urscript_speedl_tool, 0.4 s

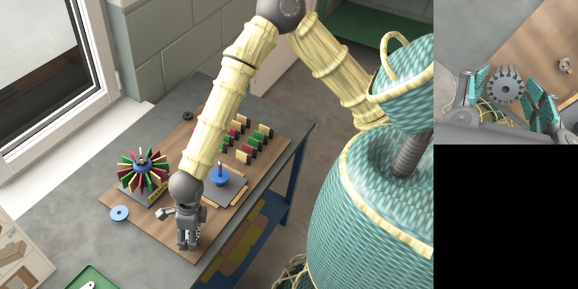R -76 992 579, -1 100 1, 11 -1 99, 71. Camera 1046, 0 73 69, 100 0 0

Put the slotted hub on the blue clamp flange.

speedl(in_tool([0.000, 0.000, -0.007, 0.00, 0.00, 0.00]), a=5)
rq_move(144)
